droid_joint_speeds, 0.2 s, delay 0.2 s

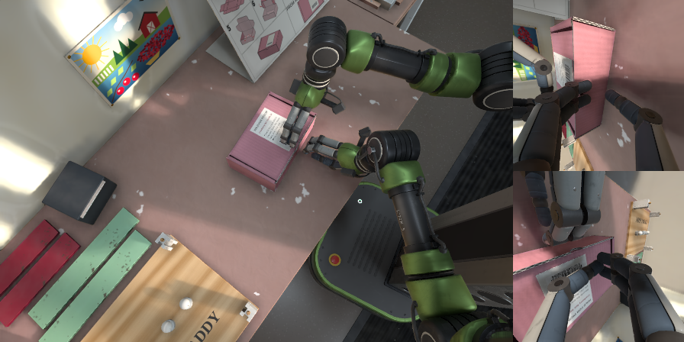R joints -17 -2 104 9 -98 -71, 454 13 112, 2 76 -65, 1 65 76, 0, tips 0 -1 144, 12 7 146, -12 7 146. L joints -55 -17 106 -12 -80 53, 393 -6 54, 81 -4 -59, -59 3 -81, 19, tips 0 18 146, 12 -18 147, -12 -18 147. Torso joints 693. Base. Camera 358 321 826, 18 -27 -95, -89 -46 -3

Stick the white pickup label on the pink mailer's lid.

[0.00, 0.00, 0.00, 0.00, 0.00, 0.00, 1.00, 0.000, 0.000, 0.000, 0.000, 0.000, 0.000, 0.000, 0.000, 0.000, 0.00, 0.00, 0.00, 0.00, 0.00, 0.00, 0.86, 0.000, 0.000, 0.000, 0.000, 0.000, 0.000, 0.000, 0.000, 0.000, 0.000, 0.000, 0.000, 0.00]
